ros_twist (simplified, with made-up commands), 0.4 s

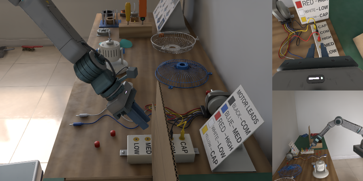R 742 -320 86, 63 -24 -74, -33 -94 3, 20. Camera 628 -920 589, 13 83 -54, 99 -15 -1

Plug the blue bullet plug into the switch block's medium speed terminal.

twist: {linear: {x: -0.057, y: 0.033, z: 0.032}, angular: {x: 0.08, y: 0.37, z: 0.05}}
gripper: {position: 0.020}
